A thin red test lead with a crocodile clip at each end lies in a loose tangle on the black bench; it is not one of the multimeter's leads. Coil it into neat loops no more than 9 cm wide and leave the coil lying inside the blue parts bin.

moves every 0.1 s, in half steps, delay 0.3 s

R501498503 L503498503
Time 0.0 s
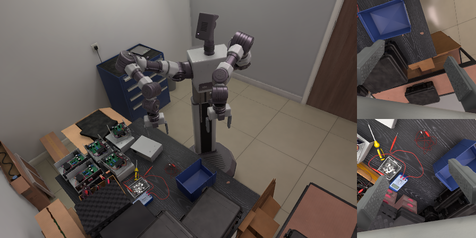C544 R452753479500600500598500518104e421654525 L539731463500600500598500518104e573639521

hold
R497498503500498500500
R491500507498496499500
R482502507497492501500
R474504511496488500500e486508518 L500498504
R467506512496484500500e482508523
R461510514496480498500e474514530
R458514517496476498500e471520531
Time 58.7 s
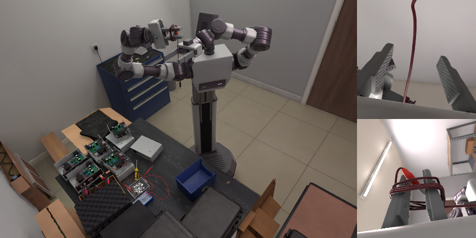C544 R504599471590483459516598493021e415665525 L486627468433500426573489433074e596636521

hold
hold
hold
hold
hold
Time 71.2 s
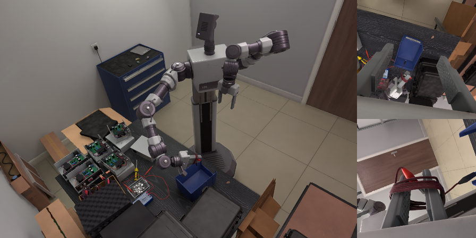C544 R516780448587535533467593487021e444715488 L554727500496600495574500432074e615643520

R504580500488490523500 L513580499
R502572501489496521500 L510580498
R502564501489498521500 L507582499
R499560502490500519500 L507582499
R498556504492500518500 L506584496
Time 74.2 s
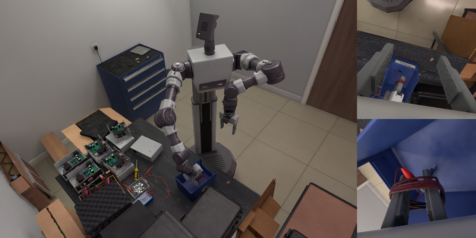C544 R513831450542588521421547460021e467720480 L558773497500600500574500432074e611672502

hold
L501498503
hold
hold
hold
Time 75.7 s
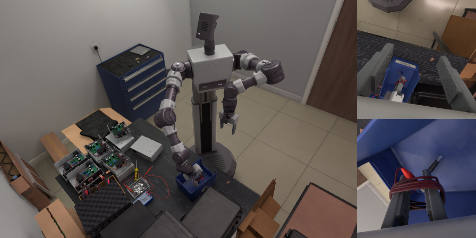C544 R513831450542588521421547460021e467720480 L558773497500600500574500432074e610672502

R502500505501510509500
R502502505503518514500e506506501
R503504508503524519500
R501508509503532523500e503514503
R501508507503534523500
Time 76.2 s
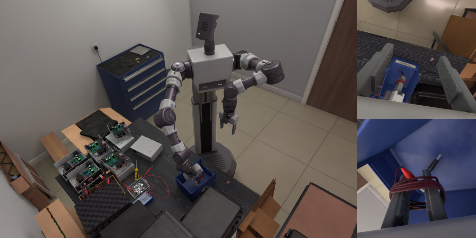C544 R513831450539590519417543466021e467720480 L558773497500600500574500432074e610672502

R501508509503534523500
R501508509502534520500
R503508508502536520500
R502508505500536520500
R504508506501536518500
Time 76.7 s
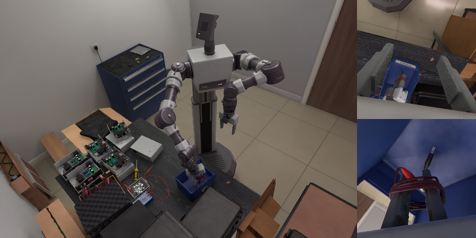C544 R513834452526596513404527492021e467722481 L558773497500600500574500432074e610672502

R502508505499536517500
R502508505500538515500
R502508505500538515500
R502508505501538513500
R503508503499538513500
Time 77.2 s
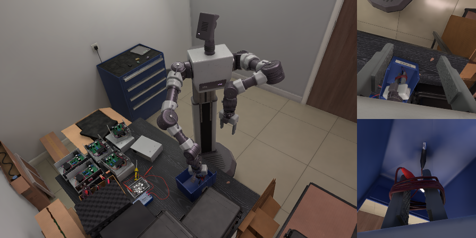C544 R513836452515599507403513522021e470724481 L558773497500600500574500432074e610672502

R503508503499540513500
R503510503497540512500
R503510503498540510500
R501510503498538510500
R503508503497538507500
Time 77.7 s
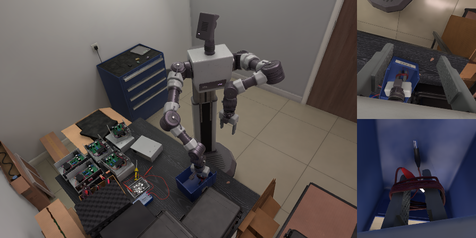C544 R514839453506600503415504552021e474727481 L558773497500600500574500432074e610672502

R502508505497536507500
R501506503498530506500
R501504503498520504500
R501502503499510502500
hold
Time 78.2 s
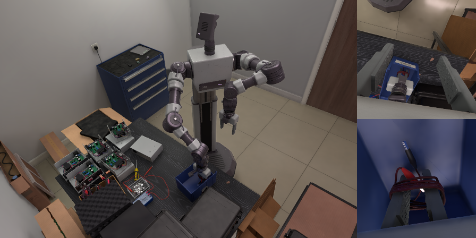C544 R514841453501600501434500575021e476731482 L558773497500600500574500432074e610672502

hold
hold
hold
hold
hold
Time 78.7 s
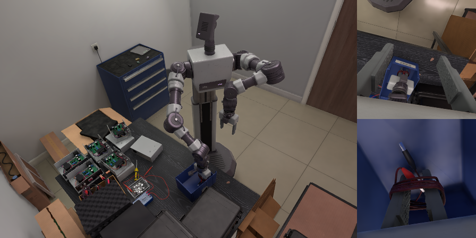C544 R514842453500600500437500578021e477732482 L558773497500600500574500432074e610672502

hold
hold
hold
R497498501
R496498498500498500500
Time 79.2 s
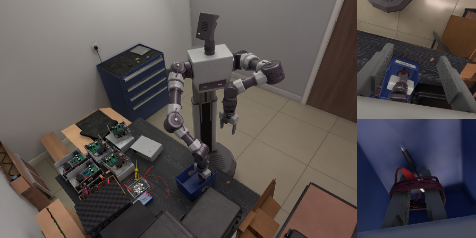C544 R514842453500600500437500578021e477732482 L558773497500600500574500432074e610672502

R494498498500496500500
R493496495500494500500
R492496494500494500500
R491498492500494500500
R492498494500494500500
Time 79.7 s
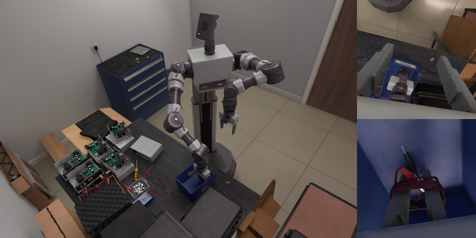C544 R513842452500600500435500576021e477731482 L558773497500600500574500432074e610672502

R492498494500494500500
R492498494499494502500
R492498494499494502500
R495498496498494499500
R494498498
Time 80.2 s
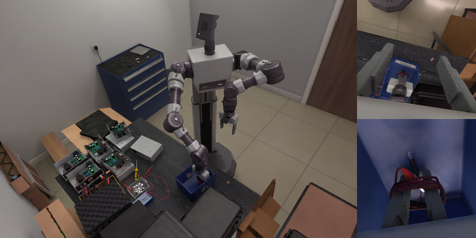C544 R511842450500600501432499573021e477731482 L558773497500600500574500432074e610672502

R496498500500498500500
hold
hold
hold
hold
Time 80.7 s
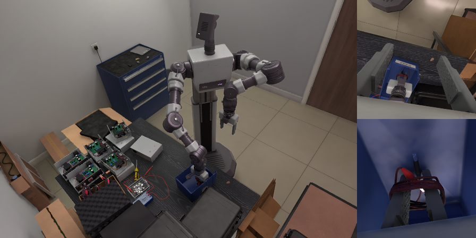C544 R510842449500600500430500571021e477731482 L558773497500600500574500432074e610672502

hold
hold
hold
R503498503
R506498507
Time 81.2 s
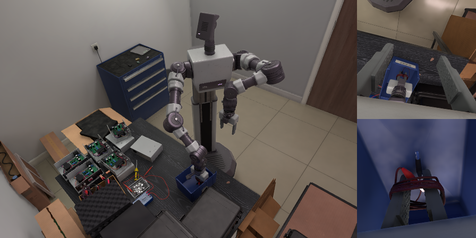C544 R510842449500600500430499571021e477731482 L558773497500600500574500432074e610672502

R509498510
R510496513
R509496510
R508498508
hold
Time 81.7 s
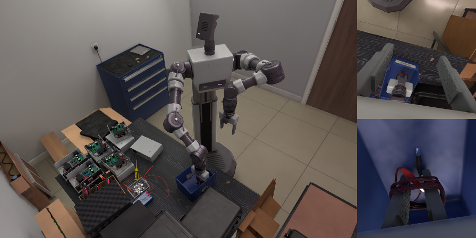C544 R511842450500600500430499571021e477731482 L558773497500600500574500432074e610672502

hold
hold
R500498504500500500494
hold
hold
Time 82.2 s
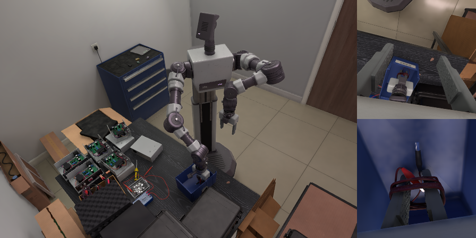C544 R512842451500600500430499571021e477731482 L558773497500600500574500432074e610672502

R499496502
R499496502500500500497
hold
R501498503
hold
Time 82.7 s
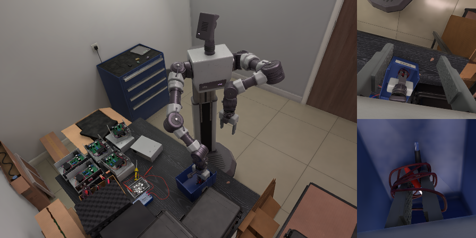C544 R512842451500600500430499571012e477731482 L558773497500600500574500432074e610672502

hold
hold
hold
hold
hold
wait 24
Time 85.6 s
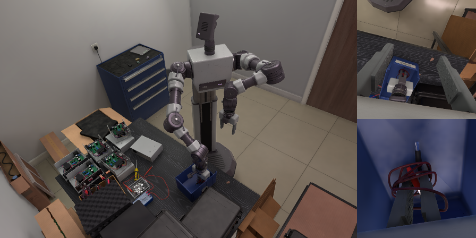C544 R512842451500600501430499571012e477731482 L558773497500600500574500432074e610672502

hold
hold
hold
hold
hold
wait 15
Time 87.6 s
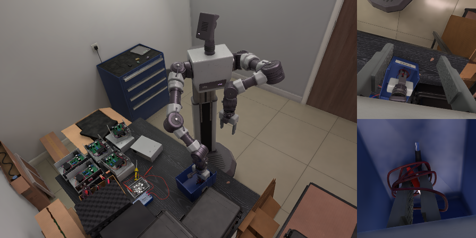C544 R512842451500600501430499571012e477731482 L558773497500600500574500432074e610672502

hold
R501498503498500499506
hold
R499496502500500500500
hold
R501496503
hold
R501494503
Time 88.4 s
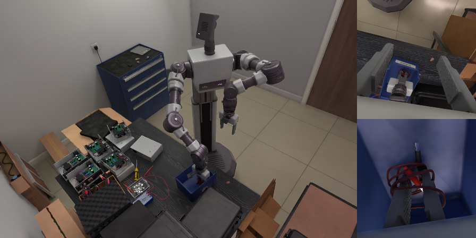C544 R512842451500600500430500571018e477731482 L558773497500600500574500432074e610672502

hold
R499492502
hold
R501494503
hold
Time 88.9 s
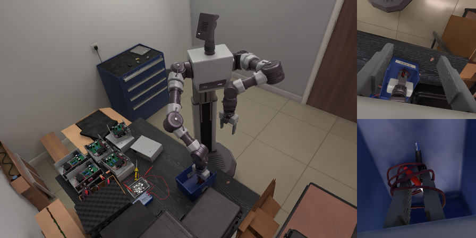C544 R512841451500600500430500571018e477730482 L558773497500600500574500432074e610672502

hold
hold
R500498504500500500506
hold
R499496502
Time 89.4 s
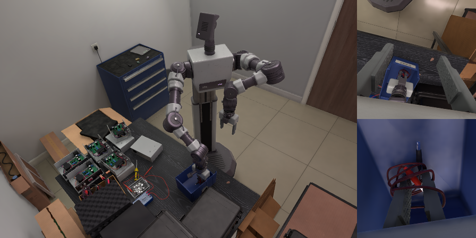C544 R512841451500600500430500571018e476730482 L558773497500600500574500432074e610672502

R499496502
hold
hold
R501496503
hold
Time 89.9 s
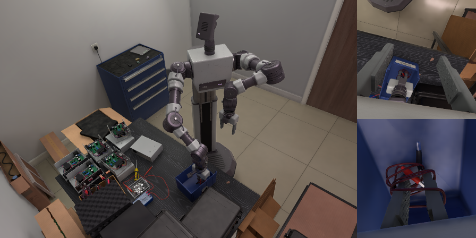C544 R512840451500600500430500571022e476730482 L558773497500600500574500432074e610672502

hold
hold
R501496503500500500490
R501496503500500500490
hold
hold
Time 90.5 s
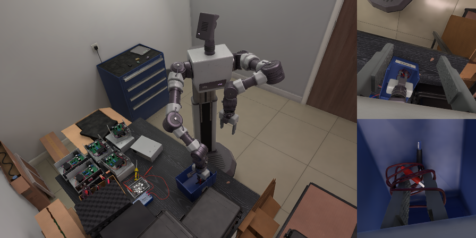C544 R512840451500600500430500571019e476730482 L558773497500600500574500432074e610672502

hold
hold
hold
hold
hold
hold
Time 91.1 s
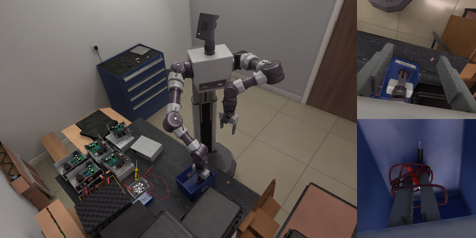C544 R512840451500600501430500571012e476730482 L558773497500600500574500432074e610672502

hold
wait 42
R501494503
R501492503
R499490502
R499492502
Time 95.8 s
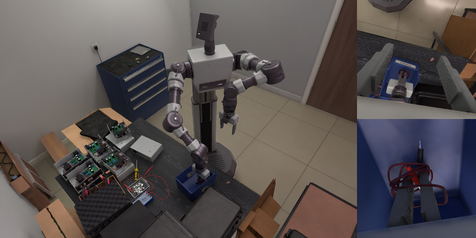C544 R512840451500600501430500571012e476730482 L558773497500600500574500432074e610672502

R501492503
R501492503
hold
hold
hold
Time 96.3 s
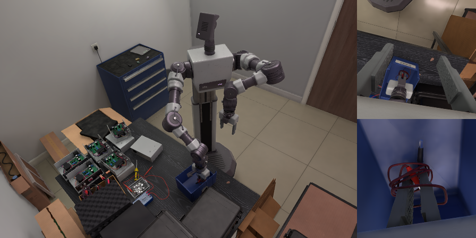C544 R512838451500600501430500571012e475729481 L558773497500600500574500432074e610672502

R500500504
R500502504e512500498
R501506503e513502499
R502508501497500501518
R501510503
R500510504500500500500
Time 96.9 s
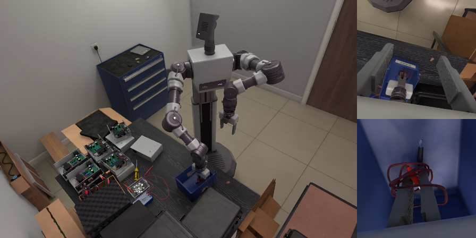C544 R512839451500600501430500571012e476728481 L558773497500600500574500432074e610672502

R501506503
R499504502
hold
hold
hold
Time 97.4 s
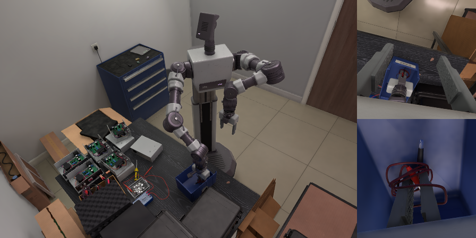C544 R512841451500600500430500571014e477730482 L558773497500600500574500432074e610672502

hold
hold
hold
hold
hold
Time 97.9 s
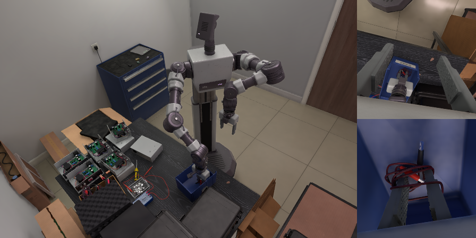C544 R512841451500600500430500571026e477730482 L558773497500600500574500432074e610672502

hold
hold
hold
hold
hold
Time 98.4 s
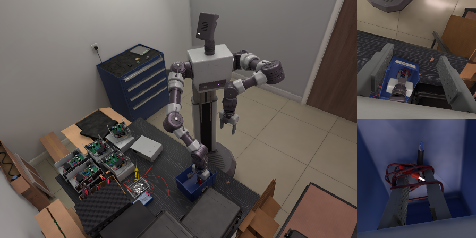C544 R512841451500600500430500571027e477730482 L558773497500600500574500432074e610672502

R501496503
R499494502
R499492502
R497490501500500500490
R497490501500500500490
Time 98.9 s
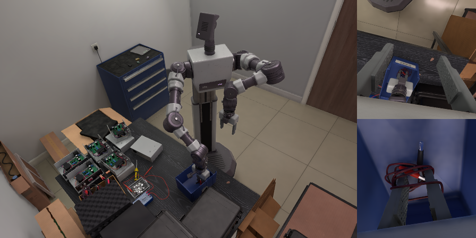C544 R512841451500600500430500571027e477730482 L558773497500600500574500432074e610672502

R497490501
R497492503
R497492501
hold
R501492503
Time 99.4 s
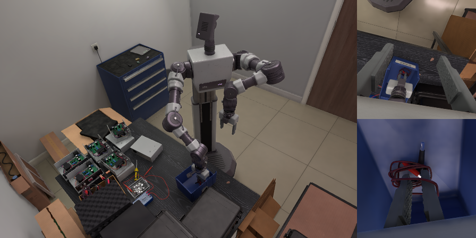C544 R511839450500600500430500571017e475729481 L558773497500600500574500432074e610672502

R500492504
R500490504
R499490502
R499488502500500500503
R499490502
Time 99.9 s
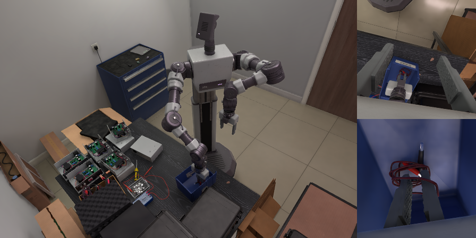C544 R511838450500600500430500571017e475728481 L558773497500600500574500432074e610672502

R501492503
R501494503
hold
hold
hold
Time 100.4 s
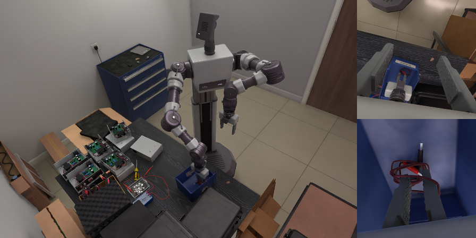C544 R511836450500600501430500571020e474727481 L558773497500600500574500432074e610672502

hold
hold
hold
R501498503499500502487
hold
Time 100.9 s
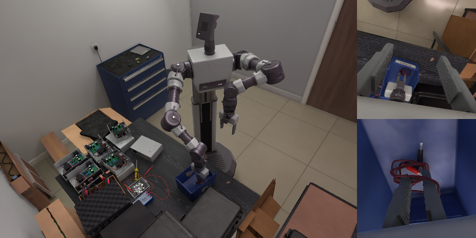C544 R511836450500600501430500571020e474727481 L558773497500600500574500432074e610672502

hold
hold
hold
hold
R502498501
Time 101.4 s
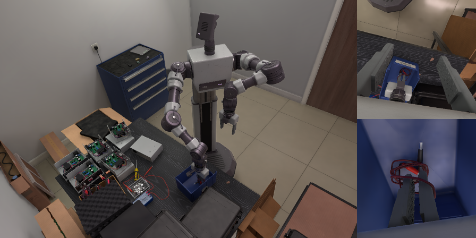C544 R511836450499600500430499571003e474727481 L558773497500600500574500432074e610672502

R502496501
hold
R502494501
R502494501
R501492503
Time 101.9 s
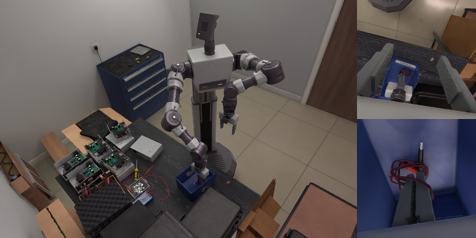C544 R511836450499600500430499571003e475727481 L558773497500600500574500432074e610672502

R501492503
R501490503
R501490503
hold
hold
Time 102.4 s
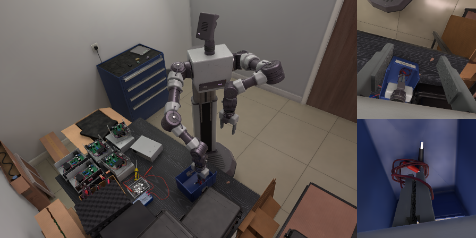C544 R511835450499600500430499571003e474726480 L558773497500600500574500432074e610672502

hold
hold
hold
R498498504
hold
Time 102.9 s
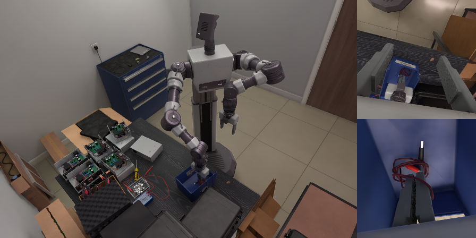C544 R511834450499600500430499571003e474725480 L558773497500600500574500432074e610672502

hold
hold
hold
R504498502
R505498498
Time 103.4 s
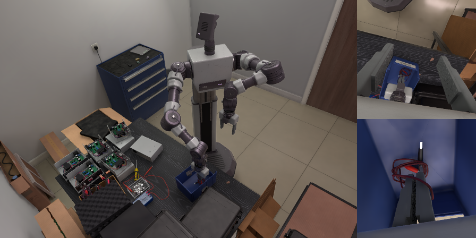C544 R511834450499600500430499571003e474725480 L558773497500600500574500432074e610672502

R509496495
R510494491
R513492490
R514492488
R512494492
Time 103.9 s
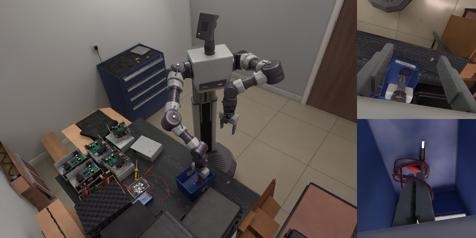C544 R512834449499600500430499571003e476725480 L558773497500600500574500432074e610672502

R509496495
R504496500
hold
hold
hold
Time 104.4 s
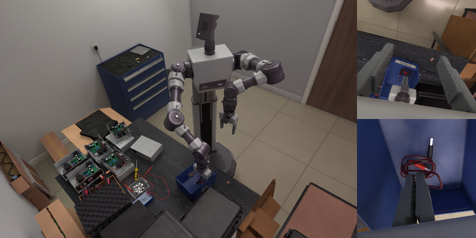C544 R514833447499600501430499571003e479725480 L558773497500600500574500432074e610672502

hold
hold
hold
hold
hold
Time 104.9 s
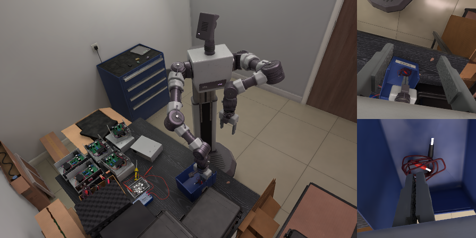C544 R514833446499600500430499571003e479725480 L558773497500600500574500432074e610672502

hold
R501498503
hold
hold
hold
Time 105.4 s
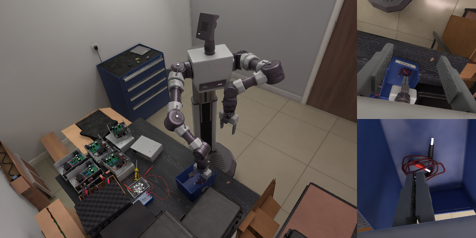C544 R514833446499600500430499571003e479725480 L558773497500600500574500432074e610672502

hold
hold
hold
hold
hold
